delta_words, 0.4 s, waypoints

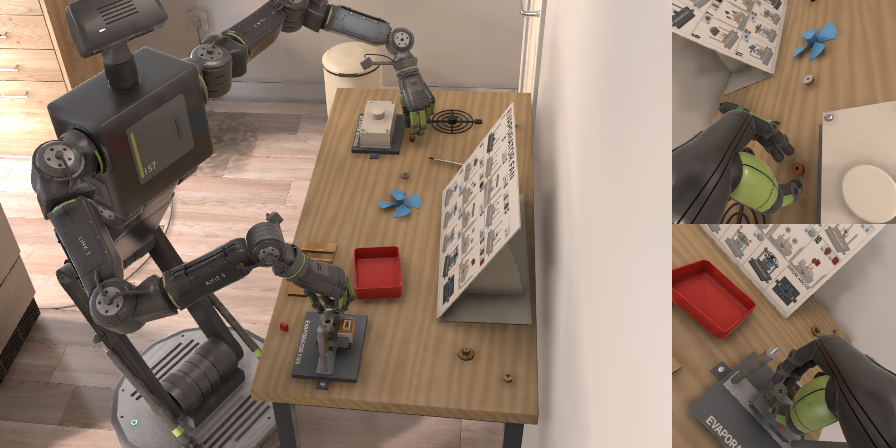R -97 1238 1185, -1 100 0, 99 1 12, 16, tips 15 30 124, 24 61 126, 6 62 125, -10 40 65, -22 39 58. L 111 1292 1862, -1 100 0, -36 0 93, 28, tips 15 -25 124, 23 -68 125, 6 -68 125, -10 -40 66, -22 -39 60. Base. Camera 2193, -4 65 76, 100 7 0

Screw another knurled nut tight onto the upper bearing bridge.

R right 1 away 1 ccw 25 close 16t501514496i499493497m499494497r500500498l501500498 L right 1 down 1 close 1t500500500i500499500m500500500r500500500l500500500 B500500500
